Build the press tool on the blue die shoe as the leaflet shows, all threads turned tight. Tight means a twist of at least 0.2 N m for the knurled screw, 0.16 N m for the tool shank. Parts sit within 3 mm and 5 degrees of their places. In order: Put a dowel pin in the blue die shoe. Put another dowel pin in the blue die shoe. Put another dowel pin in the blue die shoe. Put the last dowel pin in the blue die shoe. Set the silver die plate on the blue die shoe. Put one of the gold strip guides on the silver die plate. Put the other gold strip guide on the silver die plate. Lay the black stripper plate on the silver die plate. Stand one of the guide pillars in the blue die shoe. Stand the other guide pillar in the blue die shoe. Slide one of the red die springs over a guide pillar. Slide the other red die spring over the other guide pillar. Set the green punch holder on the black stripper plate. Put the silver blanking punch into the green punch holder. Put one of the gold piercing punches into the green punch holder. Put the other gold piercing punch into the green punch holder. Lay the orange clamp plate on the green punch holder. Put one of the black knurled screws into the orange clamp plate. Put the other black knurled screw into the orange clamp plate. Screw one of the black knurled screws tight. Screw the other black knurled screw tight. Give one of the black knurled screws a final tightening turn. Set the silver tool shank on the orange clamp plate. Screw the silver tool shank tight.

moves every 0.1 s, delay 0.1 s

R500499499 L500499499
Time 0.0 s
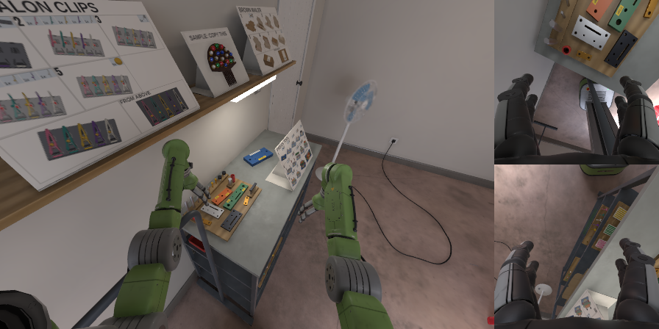C540 R575666357500600500400500507126t518426647i518574647m482574647r482426647e560618283 L439651370500600500600500493126t518574647i518426647m482426647r482574647e446606295 E504540

B500498501
B501493502
B502485505
B503478508
B504470510
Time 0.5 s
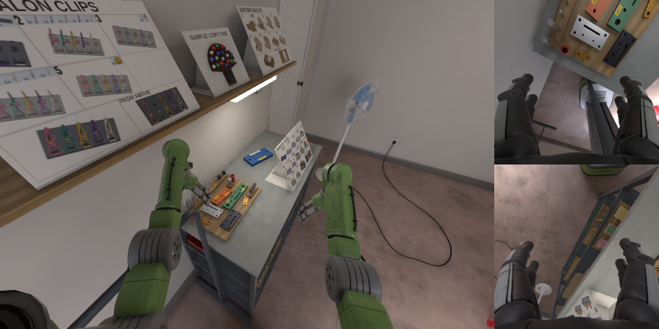C540 R575666357500600500400500507126t518426647i518574647m482574647r482426647e561618283 L440651370501600500600499493126t518574647i518426647m482426647r482574647e447606296 E504540

B505464512
B506457514
B506452516
B507447518
L501499498 B508444520
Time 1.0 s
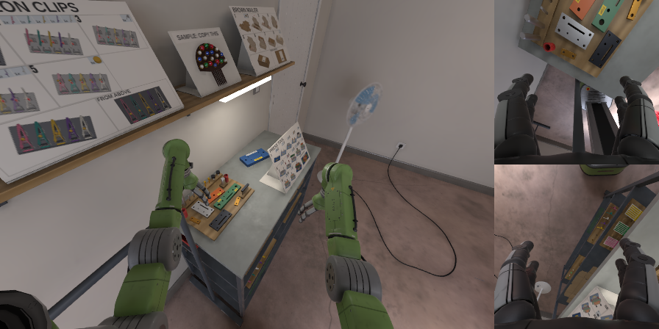C540 R575666357500600500400500507126t518426647i518574647m482574647r482426647e558618282 L439651370500600500600500493126t518574647i518426647m482426647r482574647e444606296 E504540

B508440521
B509437522
B509435522
B509434522
B509434522
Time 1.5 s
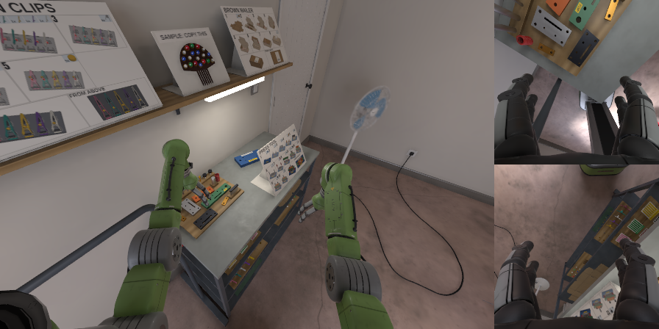C540 R575666357500600500400500507126t518426647i518574647m482574647r482426647e557618282 L439651370500600500600500493126t518574647i518426647m482426647r482574647e443606296 E504540

B509436522
B509437522
B509440521
B508443520
B507448518
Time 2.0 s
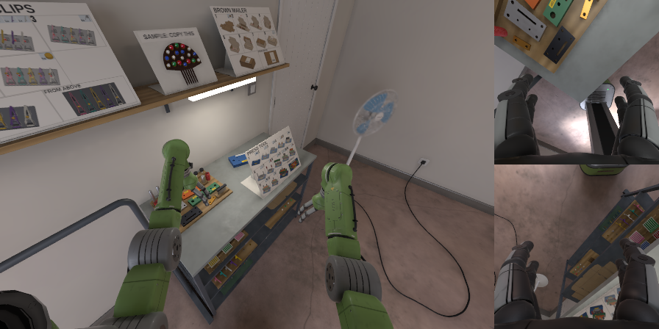C540 R574666357500600500400500507126t518426647i518574647m482574647r482426647e559618283 L439651370500600500600500493126t518574647i518426647m482426647r482574647e445606295 E504540

B506452516
B506458514
B505463512
B504470510
B503477508
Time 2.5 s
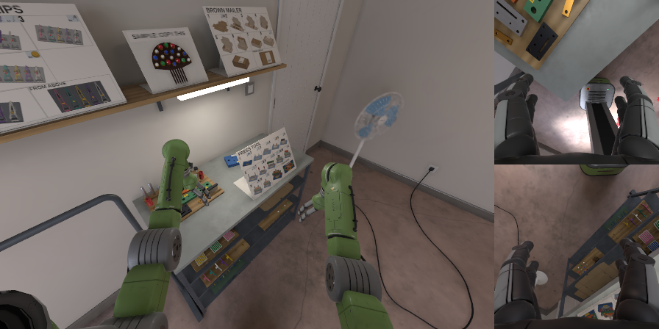C540 R574666357500600500400500507126t518426647i518574647m482574647r482426647e557618283 L438651370500600500600500493126t518574647i518426647m482426647r482574647e443606295 E504540

B502485506
B501492503
B500497503
B501497509
B503493519
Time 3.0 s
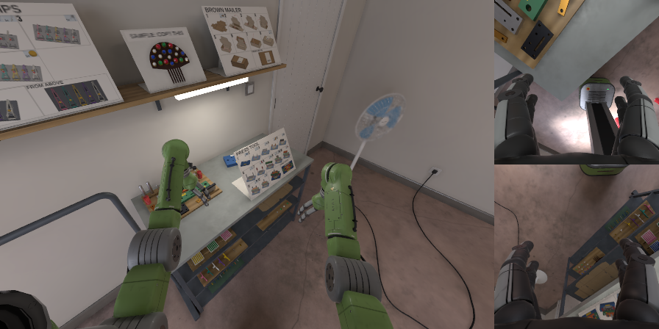C540 R574666357500600500400500507126t518426647i518574647m482574647r482426647e559618282 L439651370500600500600500493126t518574647i518426647m482426647r482574647e445606295 E504540

B504488528
B506484537
B507481545
B509478553
B510475560
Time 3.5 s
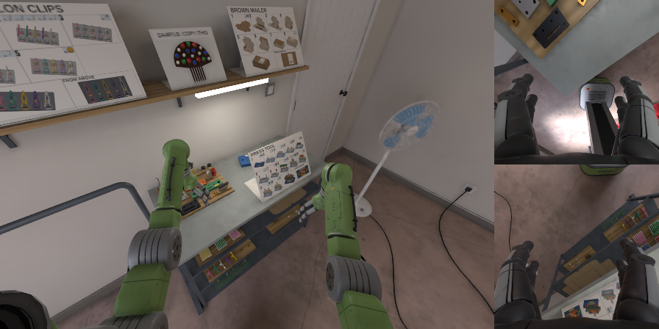C540 R575666357500600500400500507126t518426647i518574647m482574647r482426647e560618282 L439651370500600500600500493126t518574647i518426647m482426647r482574647e446606296 E504540

B511472567
B512470572
B513469576
B514468579
B514467582
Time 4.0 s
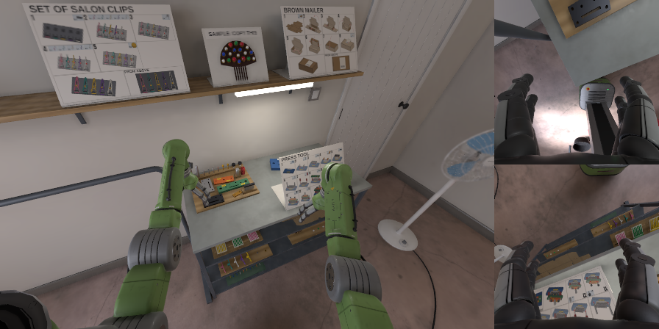C540 R575666358500600500400500507126t518426647i518574647m482574647r482426647e560618281 L439651370500600500600500493126t518574647i518426647m482426647r482574647e447606297 E504540

B514466583
B514466582
B514466581
B514468579
B513469576
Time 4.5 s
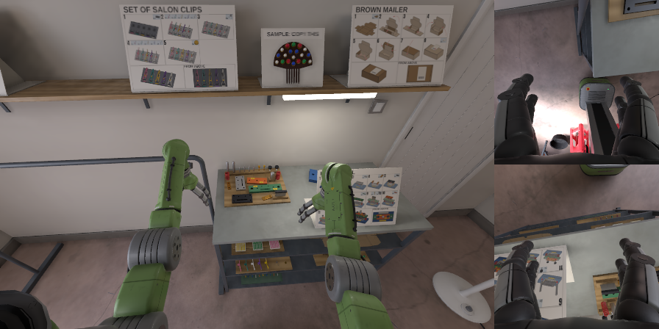C540 R575666357500600500400500507126t518426647i518574647m482574647r482426647e560618281 L439651370500600500600500493126t518574647i518426647m482426647r482574647e446606296 E504540

B512471572
B511473566
B510475560
R499499498 B509478553
B507481545
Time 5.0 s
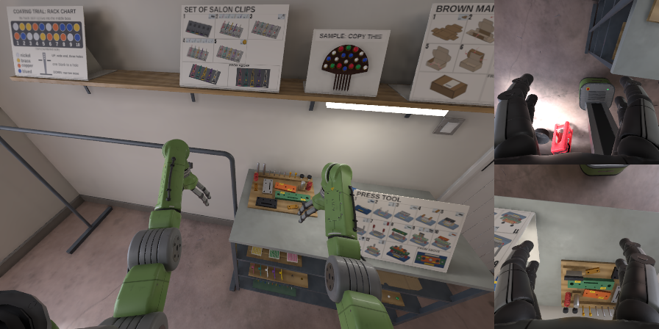C540 R574666357500600500400500507126t518426647i518574647m482574647r482426647e559618283 L439651370500600500600500493126t518574647i518426647m482426647r482574647e446606295 E504540

B505485536
B504489528
B503492519
B502496509
B503496507
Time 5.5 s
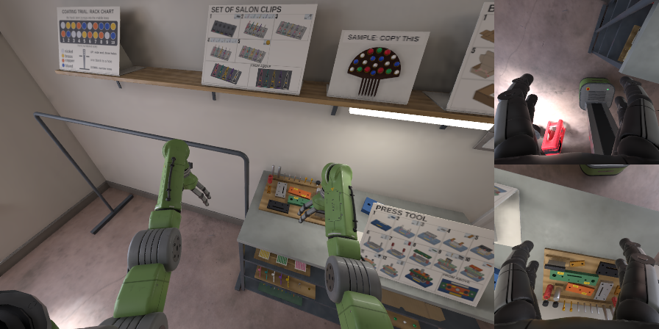C540 R574666357500600500400500507126t518426647i518574647m482574647r482426647e559618282 L439651370500600500600500493126t518574647i518426647m482426647r482574647e446606295 E504540

B508490516
B516480531
B525472545
B531465557
B536460565
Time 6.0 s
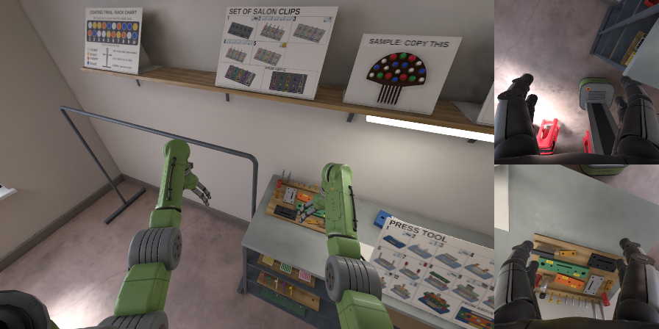C540 R576666358500600500400500507126t518426647i518574647m482574647r482426647e561619282 L440651371500600500600500493126t518574647i518426647m482426647r482574647e447606297 E504540

B539457571
B540456573
B539457572
B537460567
B532465558
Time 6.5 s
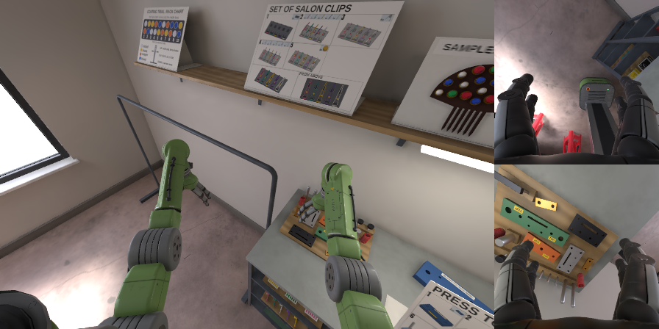C540 R574666357500600500400500507126t518426647i518574647m482574647r482426647e558618279 L439651370500600500600500493126t518574647i518426647m482426647r482574647e445606295 E504540

B526472547
B518479534
B510488520
hold
hold
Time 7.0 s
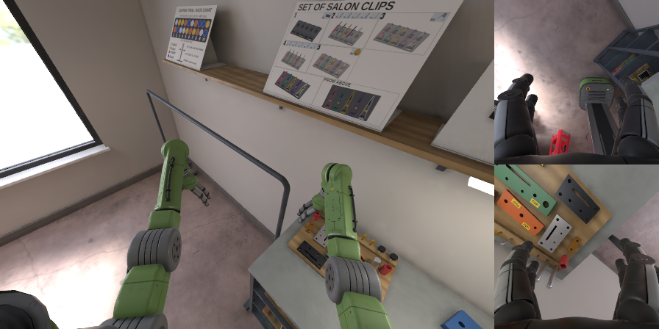C540 R574667356500600499400500507126t518426647i518574647m482574647r482426647e558618280 L438651369500600500600500493126t518574647i518426647m482426647r482574647e444606293 E504540

hold
hold
hold
hold
hold
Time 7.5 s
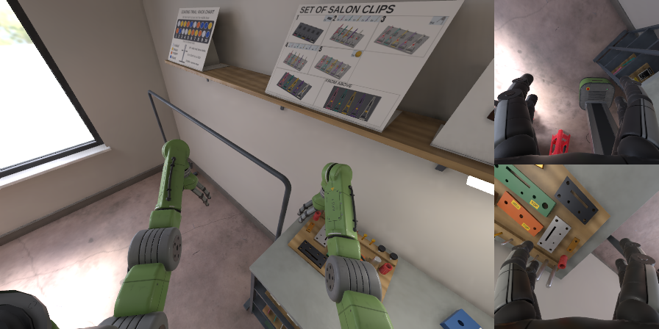C540 R575666358500600500400500507126t518426647i518574647m482574647r482426647e560618283 L439651370500600500600500493126t518574647i518426647m482426647r482574647e446606295 E504540

hold
hold
hold
E494501
E475504
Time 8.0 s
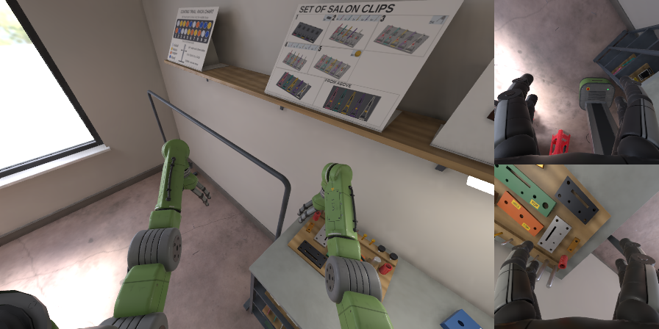C540 R575666357500600500400500507126t518426647i518574647m482574647r482426647e560618283 L439651370500600500600500493126t518574647i518426647m482426647r482574647e446606295 E504540

E444509
E410515
E381520
E361523
E353524
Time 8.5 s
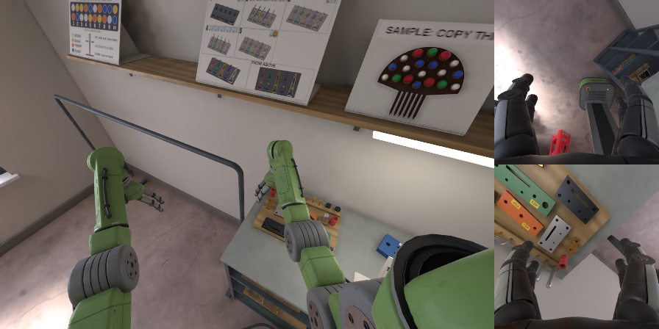C544 R518665377500600500405500468126t518426647i518574647m482574647r482426647e533617302 L388649336500600500595500532126t518574647i518426647m482426647r482574647e423605270 E482544

E358524
E375521
E403516
E439510
hold
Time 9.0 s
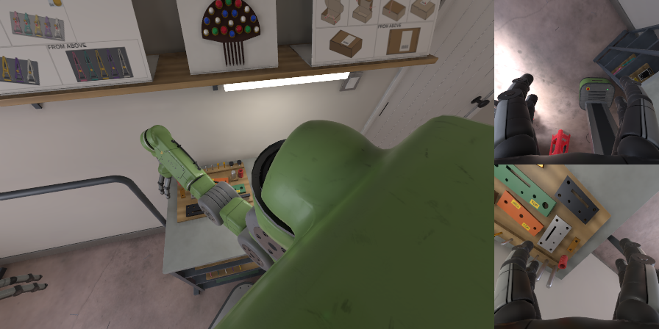C550 R419662357500600500446500416126t518426647i518574647m482574647r482426647e478614308 L343647243500600500554500584126t518574647i518426647m482426647r482574647e413602214 E443550

hold
hold
hold
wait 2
R504498508t500502500i500499500m500499500r500501500
R508498518501501502500t500507500i500493500m500493500r500507500
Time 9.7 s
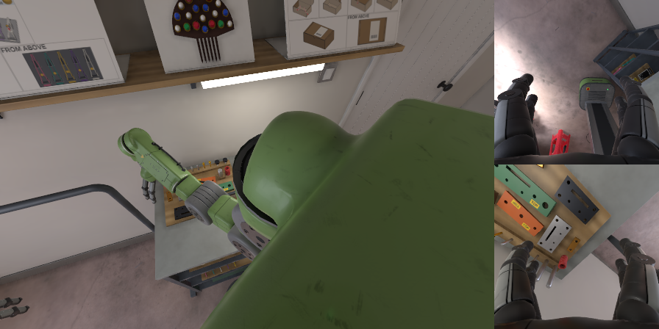C551 R411662351500600500452500412126t518426647i518574647m482574647r482426647e472614306 L343647233500600500548500588126t518574647i518426647m482426647r482574647e414602208 E439551

R512503531501502503500t500512500i500488500m500488500r500512500
R516509540502502503500t500511500i500489500m500489500r500511500
R518514545502502503500t500509499i500489499m500489499r500510499
R518516547503503504500t500506500i500489500m500489500r500511500
R518517547503503504500t500505500i500489500m500489500r500511500
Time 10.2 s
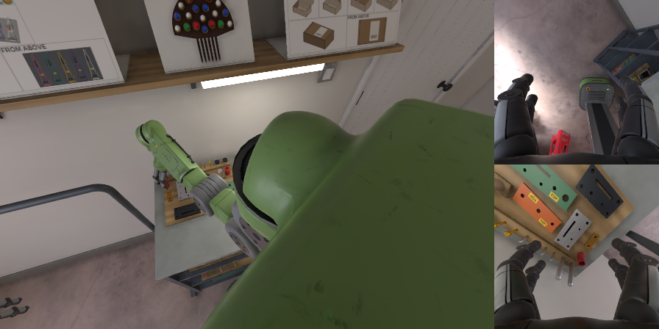C551 R417665368496600502450500413105t518440647i518560647m482560647r482440647e474615314 L343647233500600500548500588126t518574647i518426647m482426647r482574647e414602208 E439551

R518518546503502504500t500505500i500488500m500488500r500512500
R518519546503502504500t500506500i500489500m500489500r500511500
R518520544503503504500t500508500i500489500m500489500r500511500
R515519537503503504500t500508500i500488500m500488500r500512500
R512517529503502503500t500509500i500488500m500488500r500512500
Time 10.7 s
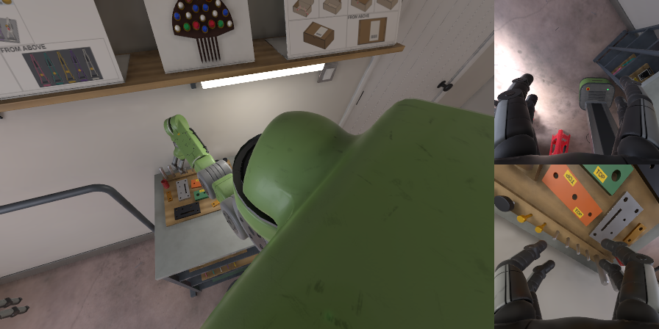C551 R425676393490599505446499416079t518449647i518544647m482544647r482456647e477613327 L343647233500600500548500588126t518574647i518426647m482426647r482574647e414602208 E439551

R507512517t500509500i500488500m500488500r500512500
R504507507t500509500i500488500m500488500r500512500
R502503501t500511500i500488500m500488500r500512500
R501501499t500512500i500487500m500487500r500513500
Rt500512500i500494500m500494500r500506500
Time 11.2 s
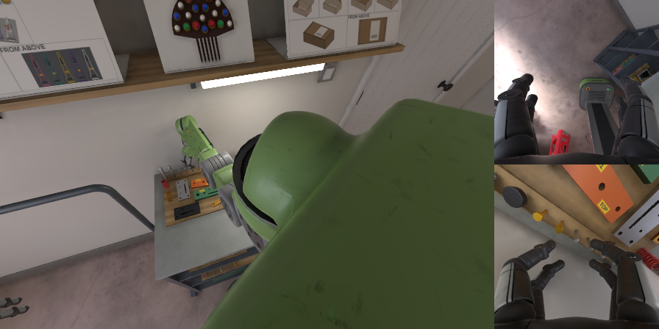C551 R429682402488599507444500417048t518463647i518526647m482526647r482473647e478611332 L343647233500600500548500588126t518574647i518426647m482426647r482574647e414602208 E439551

R500499499t500512500i500494500m500494500r500506500
Rt500512500r500504500
Rt500503499i500492498m500492498r500508498
Rt500510496i500481493m500481493r500519493
Rt500503500i500499500m500499500r500501500
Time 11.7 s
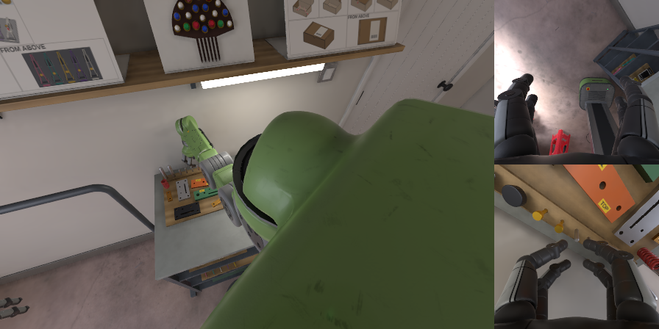C551 R429683402488599508444500417021t518480647i518517647m482517647r482483647e478611332 L343647233500600500548500588126t518574647i518426647m482426647r482574647e414602208 E439551

Rt500508498i500493497m500493497r500507497
Rt500497502i500510503m500509503r500491503
Rt500499501
hold
hold
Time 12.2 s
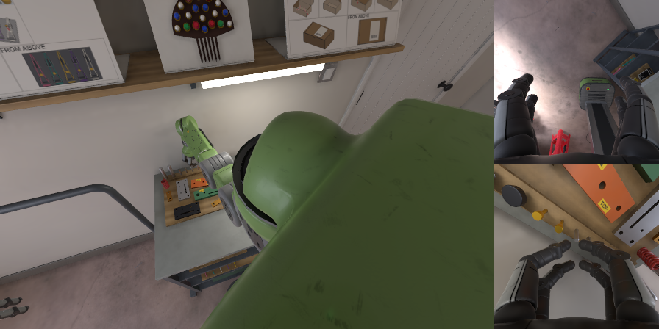C551 R429683402488599508444500417014t518483646i518513645m482513645r482487645e478611332 L343647233500600500548500588126t518574647i518426647m482426647r482574647e414602208 E439551

hold
R501498498
R502497497
hold
hold
hold
